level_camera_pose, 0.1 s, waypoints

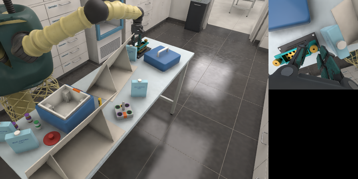R 43 653 1287, 0 100 0, -96 0 -29, 36. Base. Camera 1589, 3 67 75, 100 -4 0
R511663572500600500404500471036 B500500500

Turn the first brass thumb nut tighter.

R511663572500600500425500433036
